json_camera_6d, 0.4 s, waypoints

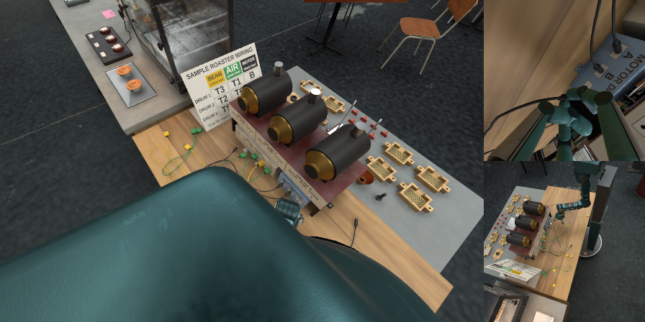R 192 210 793, 47 6 88, 58 -77 -26, 20, tips 0 29 107, 11 7 149, -11 6 149. Base. Head 61 60. Camera 852, 0 -50 -87
{"arm": {"position": [0.192, 0.210, 0.793], "rotation": [-0.666, -0.635, 0.391, 0.583, -0.770, -0.258], "gripper": 0.020, "thumb": [0.000, 0.029, 0.107], "index": [0.011, 0.007, 0.149], "middle": [-0.011, 0.006, 0.149]}, "base": [0.000, 0.000, 0.000], "head": [1.059, 1.052]}

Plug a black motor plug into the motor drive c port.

{"arm": {"position": [0.186, 0.197, 0.816], "rotation": [-0.600, -0.693, 0.400, 0.594, -0.721, -0.357], "gripper": 0.006, "thumb": [0.000, 0.029, 0.106], "index": [-0.003, -0.002, 0.139], "middle": [0.004, -0.002, 0.139]}, "base": [0.000, 0.000, 0.000], "head": [1.059, 1.052]}
